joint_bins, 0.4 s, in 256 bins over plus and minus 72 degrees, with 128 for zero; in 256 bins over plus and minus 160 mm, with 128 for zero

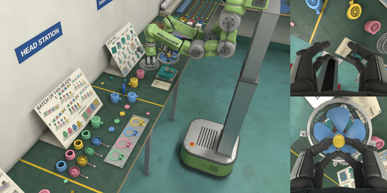R joints -23 7 28 81 108 160 78, 481 -34 189, -1 -4 -100, 59 81 -4, 22, tips 18 -18 146, 18 19 146, -18 4 146, -18 -7 146. L joints 2 -6 66 50 125 141 -117, 526 215 219, 0 0 -100, 50 -87 0, 39, tips 18 28 146, 18 -27 147, -18 -28 146, -18 28 147. Torso joints 820. Base. Camera 3 1636 1197, 28 -72 -64, -92 -38 3

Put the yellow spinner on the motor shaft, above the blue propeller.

130 123 132 129 123 136 192 13 128 126 129 128 130 128 128 130 129 128 127 129 128 128 128 128 128 128 128 80 128 128 128 128 128 128 128 128 128 128 128 128 128 128 128 128
